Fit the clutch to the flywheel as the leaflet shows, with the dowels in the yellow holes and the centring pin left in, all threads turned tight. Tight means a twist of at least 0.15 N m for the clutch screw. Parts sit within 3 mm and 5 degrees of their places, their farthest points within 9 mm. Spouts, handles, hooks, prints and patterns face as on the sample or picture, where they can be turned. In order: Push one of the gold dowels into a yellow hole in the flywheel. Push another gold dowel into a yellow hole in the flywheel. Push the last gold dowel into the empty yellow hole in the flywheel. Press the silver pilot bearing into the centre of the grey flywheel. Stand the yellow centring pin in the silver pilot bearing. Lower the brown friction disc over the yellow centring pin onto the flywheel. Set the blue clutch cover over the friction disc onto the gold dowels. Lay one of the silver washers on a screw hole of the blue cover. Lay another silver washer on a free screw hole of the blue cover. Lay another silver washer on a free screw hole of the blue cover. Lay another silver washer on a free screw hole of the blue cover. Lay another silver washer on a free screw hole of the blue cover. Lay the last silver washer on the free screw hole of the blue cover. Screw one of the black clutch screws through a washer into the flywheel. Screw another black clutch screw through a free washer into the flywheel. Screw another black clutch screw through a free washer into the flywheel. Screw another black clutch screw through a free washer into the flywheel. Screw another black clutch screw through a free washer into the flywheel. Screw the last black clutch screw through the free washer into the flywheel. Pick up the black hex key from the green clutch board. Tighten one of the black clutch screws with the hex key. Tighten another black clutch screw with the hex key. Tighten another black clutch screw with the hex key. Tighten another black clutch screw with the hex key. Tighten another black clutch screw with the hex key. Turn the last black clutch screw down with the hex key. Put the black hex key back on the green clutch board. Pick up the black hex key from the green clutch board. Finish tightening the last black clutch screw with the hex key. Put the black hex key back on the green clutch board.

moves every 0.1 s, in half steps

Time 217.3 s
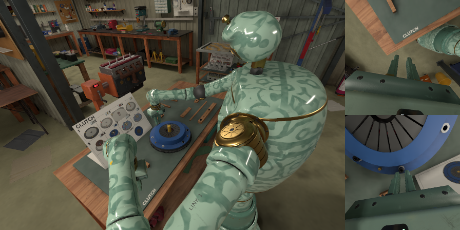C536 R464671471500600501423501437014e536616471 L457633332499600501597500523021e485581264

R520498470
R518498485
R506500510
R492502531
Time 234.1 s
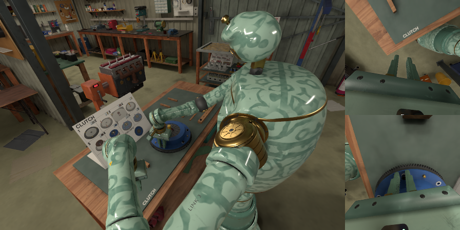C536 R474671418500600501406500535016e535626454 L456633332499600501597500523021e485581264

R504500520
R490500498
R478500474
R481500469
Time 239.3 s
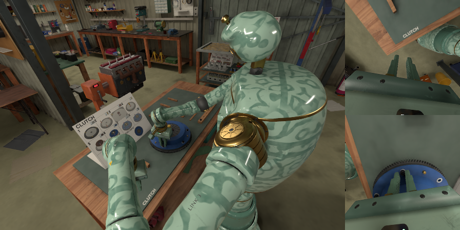C536 R475672420500600501406499535016e537627455 L456633332499600501597500523021e485581264

R502500496499500498506
R495498494499500498509
R496480495
R503462503502502499500e491490505
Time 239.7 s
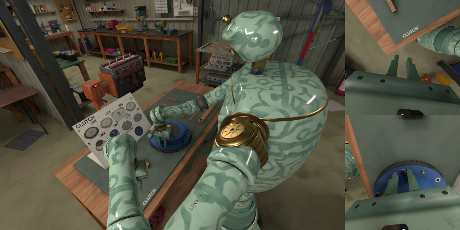C536 R475669419500600501407500536025e536626455 L457633332499600501597500523021e486581264

R517458517502508499500
R531460531500514500500
R553476550500522500500
R570492564499528498500
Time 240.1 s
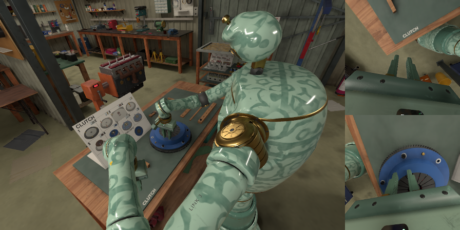C536 R481662426500600501411499545025e539624464 L457633332499600501597500523021e485582264

R576496572499530498500e566502578
R577496573499532498500e570496574
R578498571500532497500e575490573
R576498572500532497500e579488566
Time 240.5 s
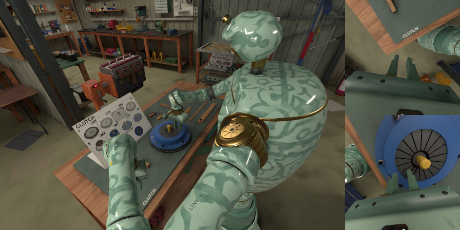C536 R498661441500600501424499565025e555623481 L457633332499600501597500523021e486581264

R577502573499532498500e587488560
R577504573499532498500e592486553
R577508573502532499500e596482545
R576510572502532499500e600478538
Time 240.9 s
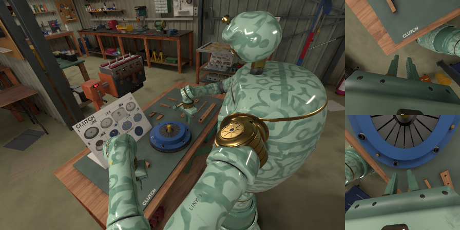C536 R515662457500600501442499581025e575621493 L457633332499600501597500523021e485582264

R578514571499532498500e602472531
R575516570499530498500e601464527
R571518569502528499500e593458521
R566518562502528499500
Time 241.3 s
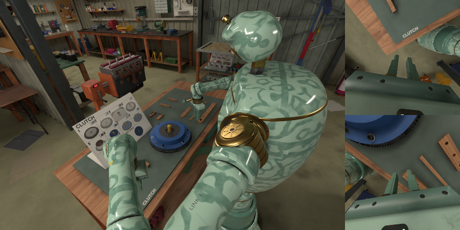C536 R533666474500600501464499593025e598613499 L457633332499600501597500523021e486581264

R550514547500522500500
R533508530500512500500
R516504516502506499500
hold
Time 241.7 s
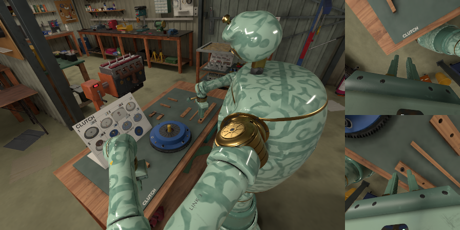C536 R539667480501600501473499596025e607606501 L457633332499600501597500523021e486581264

R500500500500500500500
hold
R502500499
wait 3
R500500497
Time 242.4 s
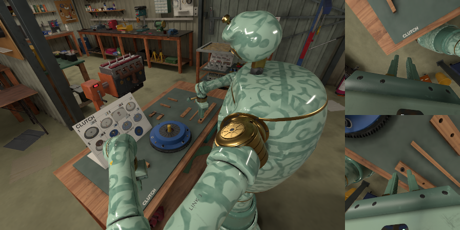C536 R539667480501600501473499596025e607606501 L457633332499600501597500523021e485581264

hold
hold
hold
R500514500
R500528503
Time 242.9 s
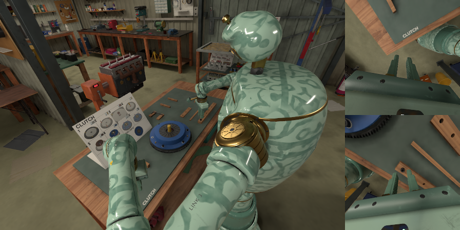C536 R539668480500600501473499596025e607607500 L457633332499600501597500523021e485581264

R501532502
R501526502
R500518500
R500510500
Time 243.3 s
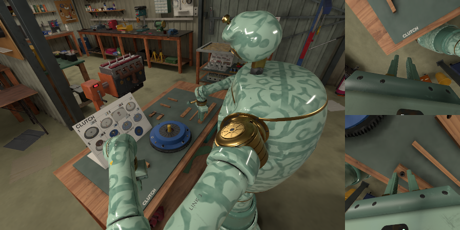C536 R539674480501600501473499596025e607610499 L457633332499600501597500523021e485581264

R500504500
hold
hold
R502500499500500500475
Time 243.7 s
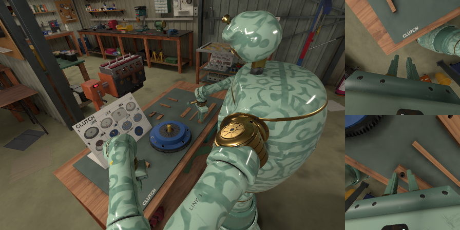C536 R539675480501600501472499596025e607610499 L457633332499600501597500523021e485581264

hold
hold
R500500500
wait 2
R500486500
R497472500
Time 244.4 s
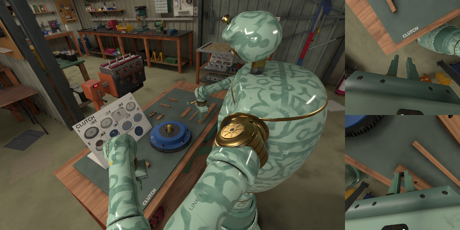C536 R539674480501600501473499596012e607609499 L457633332499600501597500523021e485581264

R490462498
R478458495
R448460488
R419468479500502500500
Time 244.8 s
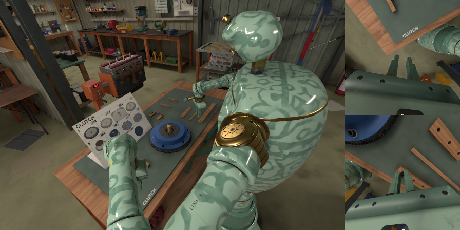C536 R533666479501600501473499596012e601610500 L457633332499600501597501523021e485581264

R404472473
R400474469e393534478
R402476465
R402476462500502500500
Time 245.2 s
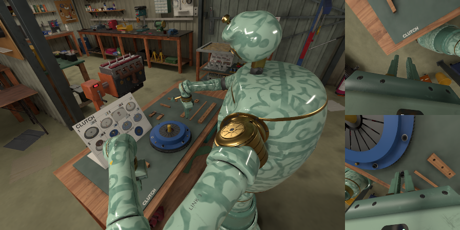C536 R514661473501600501474500597012e577616496 L457633332499600501597501523021e485581265

R403480459
R404488455500502503500
R406492451e409506448
R409494448e411504441
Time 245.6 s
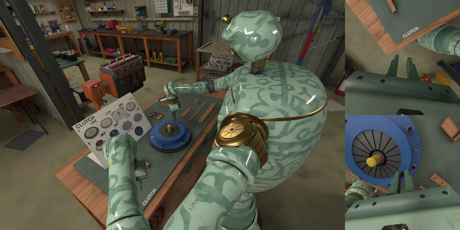C536 R490657463501600501475500597012e555616487 L457633332499600501597501523021e485581265

R410496445e415500436
R410498443500502503500e419494429
R412502438e424490423
R417506436e429486419
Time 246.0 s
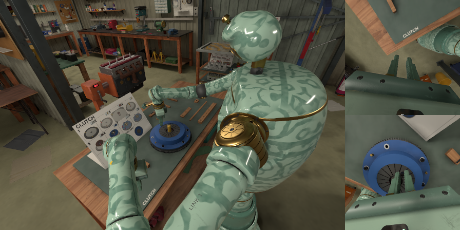C536 R472657452501600501476500597012e536615472 L457633332499600501597501523021e485581265

R430512441
R443518454500502503500
R466528472
R484534487
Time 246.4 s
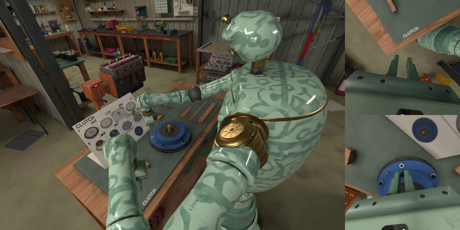C536 R457661440501600501477499597012e526611458 L457633332499600501597500523021e485581265

R496524495
R500510500
hold
hold
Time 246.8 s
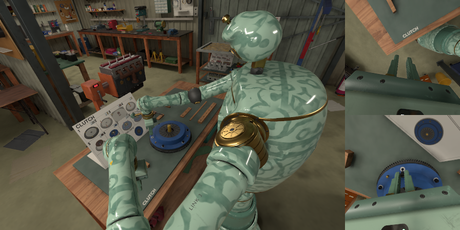C536 R456664440500600501477499597012e526612456 L457633332499600501597500523021e486581264

R503506500499500498500
R504512502497500497500
R501514502
R500512500497500500500
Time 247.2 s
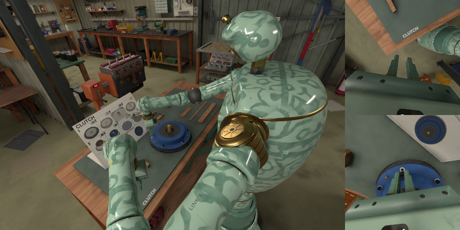C536 R456666440502600499477501597012e526612456 L457633332499600501597500523021e485581264

R502508499
R502506499
R500506500
R500508500
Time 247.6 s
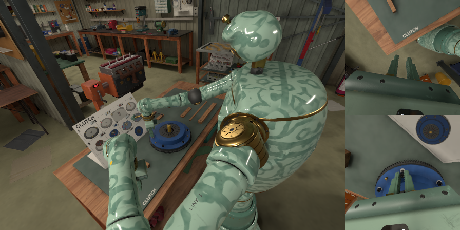C536 R456668440502600499477502597012e526613455 L457633332499600501597500523021e485581264

R503508500
R503510500
R500508500
R500506500
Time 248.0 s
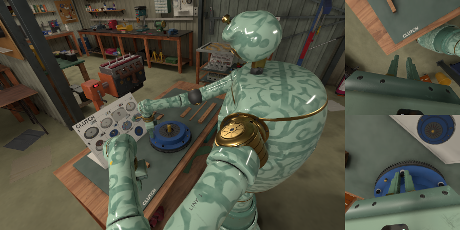C536 R456670440502600499477502597012e526613455 L457633332499600501597500523021e486581264

hold
hold
R501500502500500500510
hold
